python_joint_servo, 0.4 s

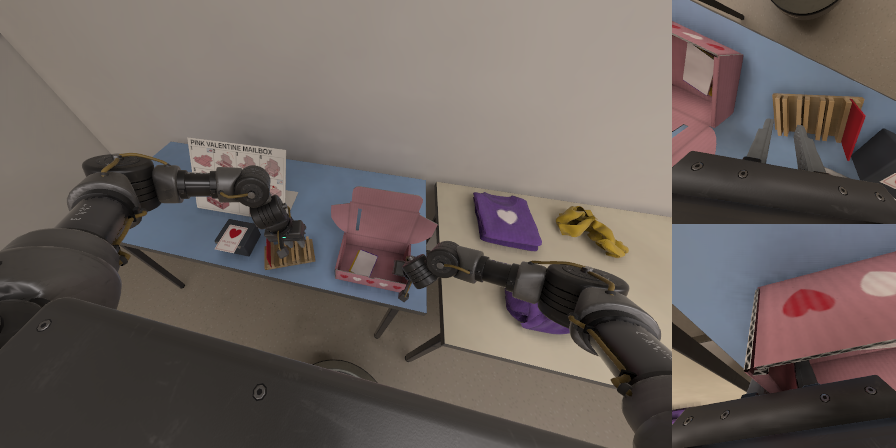R joints 56 23 -98 87 -43 -52 134, 542 -143 23, 47 0 -88, -1 100 0, 24. L joints 71 43 -96 108 -63 -25 159, 491 240 137, 20 -14 -97, -16 97 -17, 30. Torso joints 825. Base. Camera 123 17 773, 60 14 -79, 23 -97 0
right.servo_j([0.986, 0.400, -1.710, 1.511, -0.749, -0.902, 2.338])
right.gripper.move(0.024)
left.servo_j([1.246, 0.742, -1.670, 1.888, -1.099, -0.441, 2.781])
left.gripper.move(0.030)
torso.move(0.825)
base.move(0.000, 0.000, 0.000)

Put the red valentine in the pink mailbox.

right.servo_j([0.986, 0.400, -1.714, 1.510, -0.740, -0.903, 2.333])
left.servo_j([1.283, 0.842, -1.701, 1.805, -1.218, -0.383, 2.880])
